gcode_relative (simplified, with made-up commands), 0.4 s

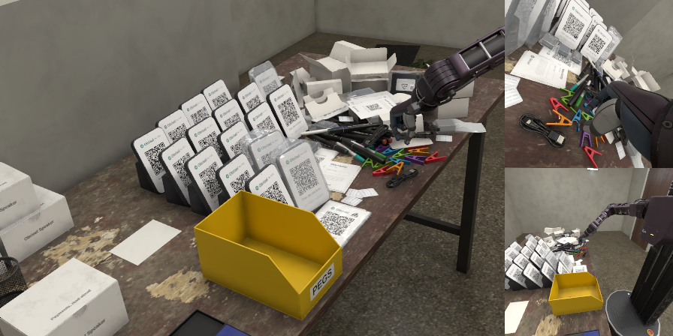R 463 -357 853, 0 0 -100, 94 -34 0, 7, tips 12 25 104, 13 53 105, 5 36 63, -8 34 56, -18 33 50. Camera -38 801 1521, 56 -66 -50, -80 -60 -10

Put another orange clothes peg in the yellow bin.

G91 G1 X6.6 Y12.0 Z-14.4 A-0.4 B-1.7 C0.5 S6.6
